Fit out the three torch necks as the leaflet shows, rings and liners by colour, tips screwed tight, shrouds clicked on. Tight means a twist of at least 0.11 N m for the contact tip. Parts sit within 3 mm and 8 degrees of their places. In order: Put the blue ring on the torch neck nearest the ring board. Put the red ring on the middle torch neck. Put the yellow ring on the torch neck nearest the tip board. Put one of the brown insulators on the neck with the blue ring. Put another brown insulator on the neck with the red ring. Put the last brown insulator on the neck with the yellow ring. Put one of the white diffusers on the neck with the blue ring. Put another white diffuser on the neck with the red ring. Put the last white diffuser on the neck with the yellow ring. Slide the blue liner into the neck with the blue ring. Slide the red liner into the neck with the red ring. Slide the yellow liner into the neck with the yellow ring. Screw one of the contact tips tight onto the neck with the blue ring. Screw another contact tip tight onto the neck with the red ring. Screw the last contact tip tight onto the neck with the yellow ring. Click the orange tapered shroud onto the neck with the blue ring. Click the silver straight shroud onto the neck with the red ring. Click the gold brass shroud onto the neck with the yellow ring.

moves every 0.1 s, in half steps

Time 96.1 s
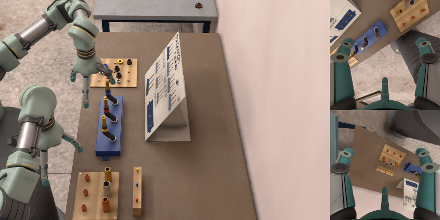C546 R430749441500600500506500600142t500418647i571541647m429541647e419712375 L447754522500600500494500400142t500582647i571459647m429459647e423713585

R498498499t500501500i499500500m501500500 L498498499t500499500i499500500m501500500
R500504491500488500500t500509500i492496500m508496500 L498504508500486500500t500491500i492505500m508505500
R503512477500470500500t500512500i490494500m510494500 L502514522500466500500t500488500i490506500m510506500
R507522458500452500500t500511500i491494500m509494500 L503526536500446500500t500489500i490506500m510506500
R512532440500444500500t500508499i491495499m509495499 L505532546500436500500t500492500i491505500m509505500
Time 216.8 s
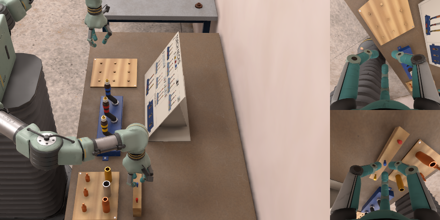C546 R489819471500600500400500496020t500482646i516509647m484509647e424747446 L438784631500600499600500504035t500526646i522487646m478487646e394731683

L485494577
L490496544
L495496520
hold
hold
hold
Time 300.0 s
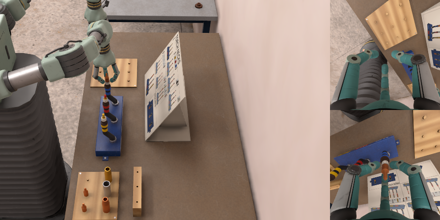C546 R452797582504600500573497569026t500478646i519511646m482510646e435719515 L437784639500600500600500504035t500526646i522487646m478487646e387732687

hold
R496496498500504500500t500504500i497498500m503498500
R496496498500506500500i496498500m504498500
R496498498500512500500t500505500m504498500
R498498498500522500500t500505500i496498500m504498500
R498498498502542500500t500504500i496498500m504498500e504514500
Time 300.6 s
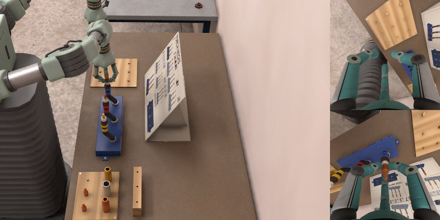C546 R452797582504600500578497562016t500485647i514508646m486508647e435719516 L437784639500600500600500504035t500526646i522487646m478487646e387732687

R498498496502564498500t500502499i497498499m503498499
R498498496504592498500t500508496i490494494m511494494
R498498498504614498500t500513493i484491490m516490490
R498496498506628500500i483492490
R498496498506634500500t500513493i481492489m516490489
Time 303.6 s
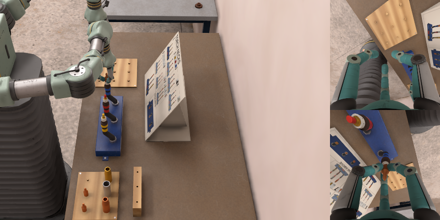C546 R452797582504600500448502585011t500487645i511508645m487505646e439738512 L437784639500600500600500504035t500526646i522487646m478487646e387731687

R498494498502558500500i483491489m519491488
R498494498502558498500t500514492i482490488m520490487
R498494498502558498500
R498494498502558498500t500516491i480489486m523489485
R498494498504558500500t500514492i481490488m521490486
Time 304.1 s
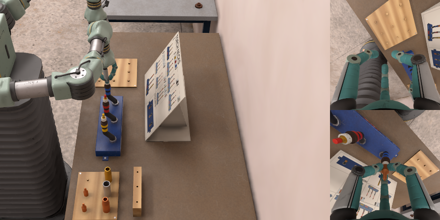C546 R452797582504600500483501599011t500487645i511507645m487505646e439741513 L437784639500600500600500504035t500526646i522487646m478487646e387731687

R498494498504558500500t500516491i480489486m523489484
R498494498504558500500t500514492i481490488m521490486
R498494498502558500500t500513493i483491489m519491488
R498494498502554500500t500515492i481490487m521490486
R498494498502538500500t500517491i478489485m524488484
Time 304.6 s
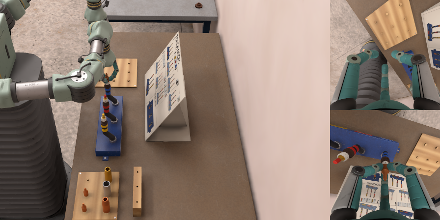C546 R452797582504600500528499596011t500487645i512507645m488506646e439744513 L437784639500600500600500504035t500526646i522487646m478487646e387731687

R498494498500520498500t500518490i477488484m525487483
R498494498500508498500t500515491i480490486m522489485
Rt500516491i478489485m523488484
Rt500517490i477489484m524487483
hold
R498494498500496500500t500509495i488494493m513493492
R498494498500490500500t500499500i500499500m501500500
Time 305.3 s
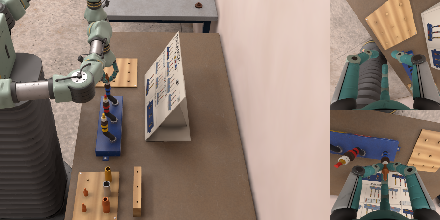C546 R452797582504600500534499594011t500487645i512507645m488506646e439744513 L437784639500600500600500504035t500526646i522487646m478487646e387731687

R498494498500480500500t500498500i501501500m499501500
R498496498498468500500t500498500i502501500m498501500
R496498498498444500500t500497500i502502500m497502500
R496500498496416500500i503502500m497502500
R496498498496392500500m497502500
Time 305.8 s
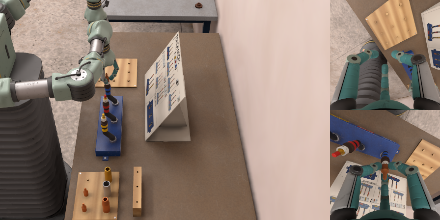C546 R452797582504600500504500600019t500482646i515509646m484508646e439742513 L437784639500600500600500504035t500526646i522487646m478487646e387731687

R498498496494380500500t500498500i502501500m498502500
R498498496494376500500t500497500i502501500m498502500
R498498498494376500500
R496496498496376502500t500498501
R496496498496376502500
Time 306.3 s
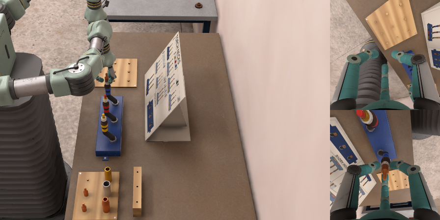C546 R452797582504600500425504566025t500479646i518510646m482510646e439735513 L437784639500600500600500504035t500526646i522487646m478487646e387731687

R498496498494374500500
R498498498494374500500e496484506
R498498498494374500500
R498498498496374500500
R498496498496374500500
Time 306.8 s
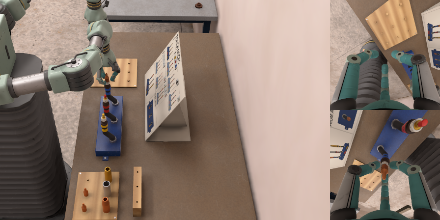C546 R452797582504600499401504490026t500479647i518510646m482510646e438731513 L437784639500600500600500504035t500526646i522487646m478487646e387732687

R496496498496374500500
R498496496496396500500
R498496498498436500500
R498498498
R498498498500492500500
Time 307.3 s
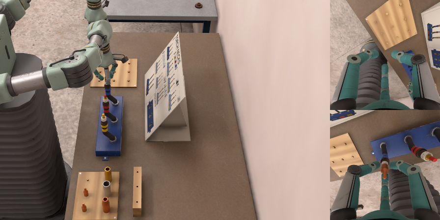C546 R452797582504600500432503427026t500479647i518510646m482510646e438728513 L437784639500600500600500504035t500526646i522487646m478487646e387732687

hold
hold
R496496498500502500500t500505500i497499501m503499501
R496496498500506500500i497498501m504498501
R496498498500512500500t500506500i496498500m504498500
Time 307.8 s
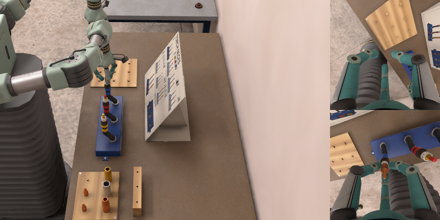C546 R452797582504600500432503427020t500483647i516509647m484509647e438728513 L437784639500600500600500504035t500526646i522487646m478487646e387732687

R498498498500516500500t500505500i495497500m505497500
R498498498502526500500t500504499i495497498m505497498
R498498498502538500500t500509495i488493493m512493493
R498498496502548500500t500514492i483490489m517490489
R498498496502552500500t500512493i485492491m514491491
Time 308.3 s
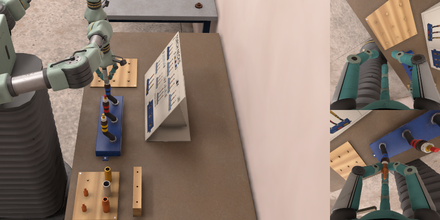C546 R452797583504600500419503442012t500486646i512507646m488507646e438729513 L437784639500600500600500504035t500526646i522487646m478487646e387732687

R498496496502556498500t500515492i482490488m518489488
R498496496502558498500t500517490i480488486m520487486
R498496496502558498500t500518490i479487485m522487485
R498496496504558500500m522486484
R498494496504558500500t500518489i479487485
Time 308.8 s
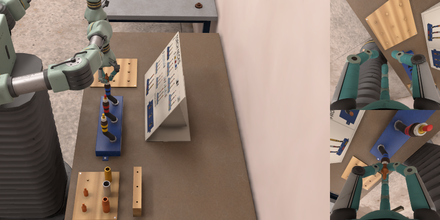C546 R452797582504600500401504484011t500487646i511507645m488507645e438730513 L437784639500600500600500504035t500526646i522487646m478487646e387732687

R498494496502560500500
R498494496502560500500e502516504
R498494496502558500500
R498494496504558500500
R496494496502558498500t500518489i478486484m523485483
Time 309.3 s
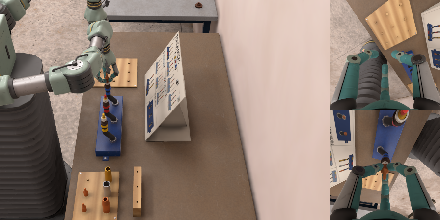C546 R452797582504600500404504526011t500487645i511507645m488507646e439733513 L437784639500600500600500504035t500526646i522487646m478487646e387732687

R496494496502560498500
R496494496502560500500
R498494496502558500500
R498494496502558500500
R496494496502558500500
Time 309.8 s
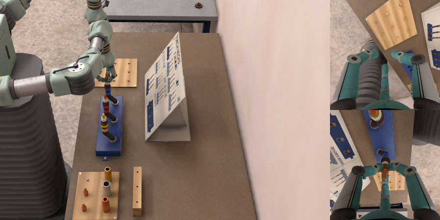C546 R452797583504600500423503564010t500487645i511507645m488507646e439735513 L437784639500600500600500504035t500526646i522487646m478487646e387732687

R496494496504560498500
R496494496504560498500
R496494496504558500500
R496494496502558500500
R496494496502558500500
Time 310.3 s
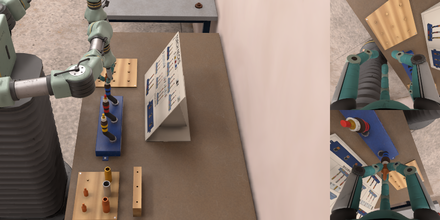C546 R452797582504600500457502590010t500487645i512506645m489507646e439738512 L437784639500600500600500504035t500526646i522487646m478487646e387732687

R496494496502560500500
R496494496502560500500
R496494496502560500500
R496494498502558500500t500518490i476488484m521484484
R494494498502558500500
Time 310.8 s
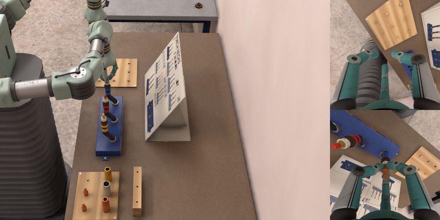C546 R452797582504600500495501600010t500487645i513504645m490509645e439740513 L437784639500600500600500504035t500526646i522487646m478487646e387732687

R496494498504558498500i475491483m519481483e500520502
R496494498504560498500
R498496498504556500500t500517490i475494485m518479483
R498494498502540500500
Ri474496485m517477483
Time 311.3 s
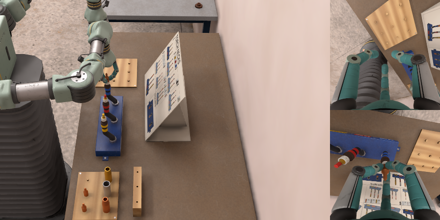C546 R452797582504600500534499594010t500488645i513502644m491510645e439744513 L437784639500600500600500504035t500526646i522487646m478487646e387732687

hold
Ri473498485m517476483
hold
Ri473499485m516475482
R498494498500504500500
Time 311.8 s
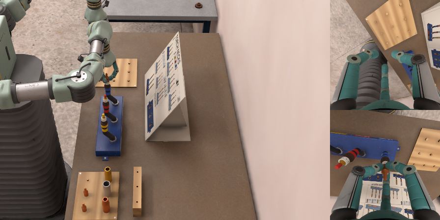C546 R452797582504600500537499593010t500487645i513502645m491510645e439744513 L437784639500600500600500504035t500526646i522487646m478487646e387732687

R498494498500512500500
R498494498502518500500t501517490i473500485m516474482
R498494496502520500500
R498494496502518500500
hold
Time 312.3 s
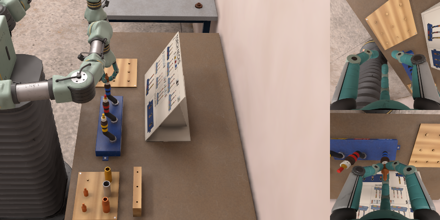C546 R452797582504600500547498588010t500487645i512503645m489508646e439745513 L437784639500600500600500504035t500526646i522487646m478487646e387732687

Rt501517490i472501485m517474481
hold
hold
Rt501509496i486498493m512488492
Rt500499500i501499500m502502500
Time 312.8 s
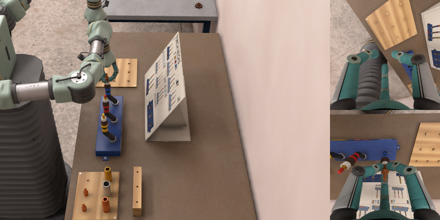C546 R452797582504600500548498588011t500487645i512504645m487507646e439745513 L437784639500600500600500504035t500526646i522487646m478487646e387732687

R500492496t500498500i502499500m501502500
R498490498t500497500i502501500m499502500
R498478498t500497499i502502499m497502499
R496462498t500495500i503503499m495502499
R496442492t500495501i503505500m496502500
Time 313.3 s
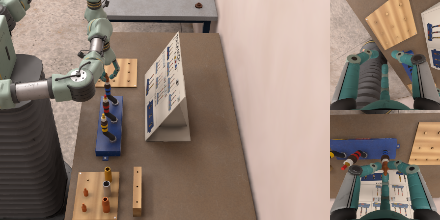C546 R452793582504600500548498588021t500482645i517506645m484510645e439743513 L437784639500600500600500504035t500526646i522487646m478487646e387732687

R495430482500496500500i502504501m496501501
R494440456500478500500t500498501i501503501
R491458428498458500500i501502501
R488478397498444500500
R487490375498438500500t500499500
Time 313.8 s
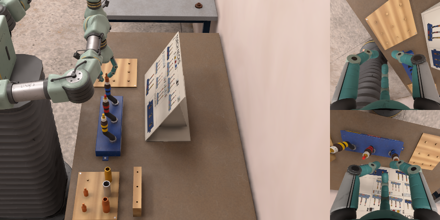C546 R451784572504600500531498595026t500479646i519510646m481511646e440735503 L437784639500600500600500504035t500526646i522487646m478487646e387732687

R485496363498436502500
R485498359498434502500
R483498359498434502500
R483498361498434502500
R483496361498436502500
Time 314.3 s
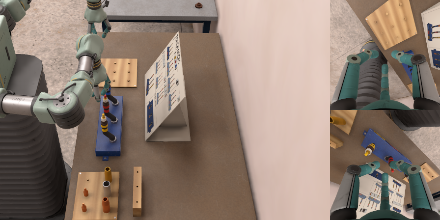C546 R448784541503600501479499598027t500478646i519511646m481511646e436732474 L437784639500600500600500504035t500526646i522487646m478487646e387733687

R485498361498436502500
R485508361498434500500
R485518363498434500500
R485540369498434500500
R487558377498436502500
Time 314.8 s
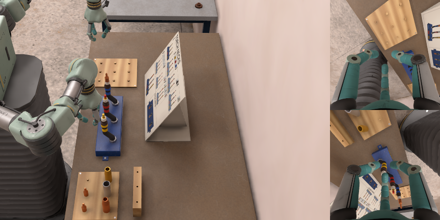C546 R446788512503600502436500577027t500478646i519511646m481511646e423732447 L437784639500600500600500504035t500526646i522487646m478487646e387733687

R486574385498434502500
R488584391498434502500
R488588393498434500500
R488590395498434500500
R488588395498434500500
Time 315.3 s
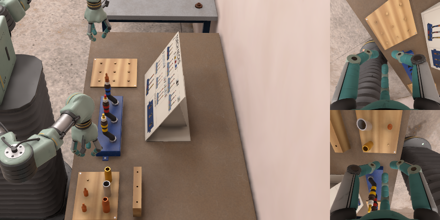C546 R444806490501600502408500539027t500478646i519511646m481511646e408740430 L437784638500600500600500504035t500526646i522487646m478487646e387733687

R488588395498434500500
R488584399498436500500
R490580408498436500500
R493568432498444500500
R494554456498454500500
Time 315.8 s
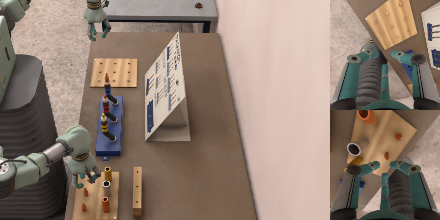C546 R442822472500600501400500499027t500478646i519511646m481511646e396747420 L437784638500600500600500504035t500526646i522487646m478487646e387733687

R497532478498470498500
hold
R498502498
R498498500500500500500
hold
R498498502
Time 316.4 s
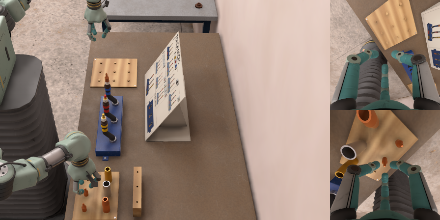C546 R442827469500600500401500486027t500478646i519511646m481511646e395748420 L437784638500600500600500504035t500526646i522487646m478487646e387733687

R498504502
R496518504
R496532504
R496544502
R498548500
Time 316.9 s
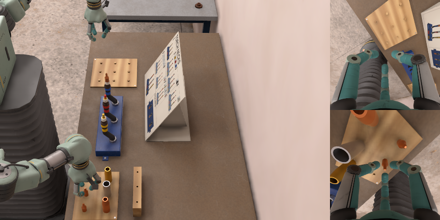C546 R441833469500600500401500486027t500478646i519511646m481511646e396750420 L437784638500600500600500504035t500526646i522487646m478487646e387733687

R498546500
R498534500
hold
hold
hold
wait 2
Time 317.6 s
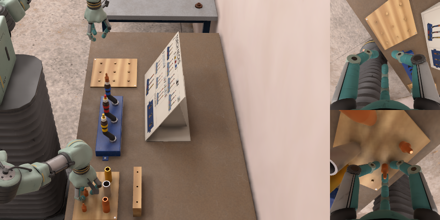C546 R441838469500600500401500486027t500478646i519511646m481511646e397753421 L437784638500600500600500504035t500526646i522487646m478487646e387733687

hold
R500498502
hold
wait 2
Rt500504500i497498500m503498500
Rt500510500i492496500m504498500
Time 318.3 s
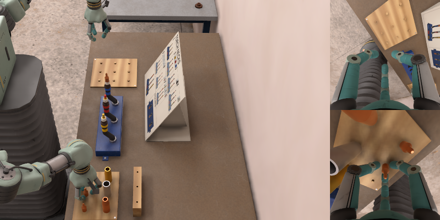C546 R442838470500600500401500486026t500479646i518510646m482511646e397753421 L437784638500600500600500504035t500526646i522487646m478487646e387733687

Rt500504500i496498500m504498500
Rt500505500i496498500m504498500
Rt500503500i497498500m504498500
Rm504498500
Rt500503498i495497497m504497497
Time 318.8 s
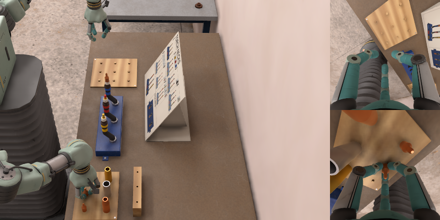C546 R442838470500600500401500486014t500486647i513508647m487508647e397753421 L437784638500600500600500504035t500526646i522487646m478487646e387733687

Rt500506496i490494494m509495494
Rt500510494i487492491m513493492
Rm512494493
R498496500i488493493
Rt500509496
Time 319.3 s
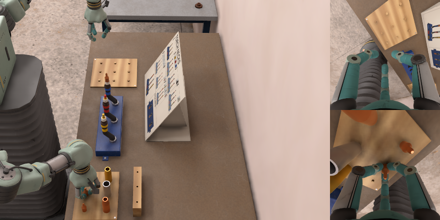C546 R442838470500600500401500486011t500487646i512507646m488507645e397753421 L437784638500600500600500504035t500526646i522487646m478487646e387733687

Rm511494494
hold
hold
R498478502
R498458506500496500500
R501438522500478500500e514468507
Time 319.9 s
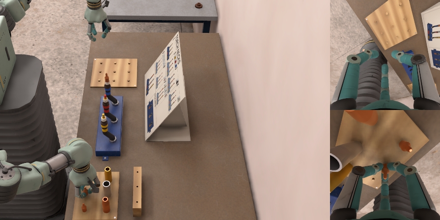C546 R442836470500600500401500485011t500487646i512507646m487507645e397752421 L437784638500600500600500504035t500526646i522487646m478487646e387733687

R502426542500458500500e529460517
R507416568500438500500
R509408586500428500500
R510402598500422500500
R512400603500420500500
